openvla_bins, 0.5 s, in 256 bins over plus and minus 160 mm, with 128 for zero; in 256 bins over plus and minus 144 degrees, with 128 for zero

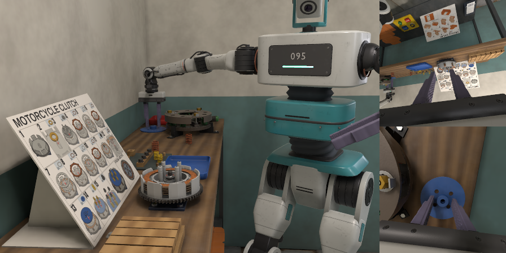R -186 -10 1809, 2 98 20, -98 -1 17, 50. L 334 32 807, -82 45 36, -30 20 -93, 40. Base. Camera 1196, -2 -98 -20

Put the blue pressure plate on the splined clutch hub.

128 134 129 128 128 128 19 128 128 128 128 128 128 80 128 128 128
